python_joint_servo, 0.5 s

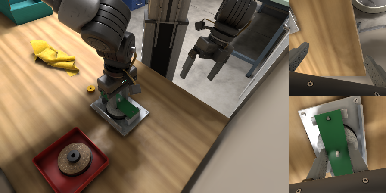R joints 63 28 -110 101 -62 -29 -67, 386 -200 58, 0 0 -100, 73 -68 0, 39. L joints -12 1 -32 122 8 -95 39, 319 59 117, 18 -24 -95, -26 92 -28, 110. Torso joints 926. Camera 746 -163 514, -64 8 -77, 3 100 8
right.servo_j([1.106, 0.492, -1.919, 1.766, -1.074, -0.508, -1.175])
right.gripper.move(0.039)
left.servo_j([-0.213, 0.017, -0.563, 2.128, 0.145, -1.652, 0.685])
left.gripper.move(0.110)
torso.move(0.926)

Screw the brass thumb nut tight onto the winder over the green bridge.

right.servo_j([1.111, 0.494, -1.918, 1.776, -1.081, -0.507, -1.166])
right.gripper.move(0.053)
left.servo_j([-0.213, 0.017, -0.563, 2.128, 0.145, -1.653, 0.685])
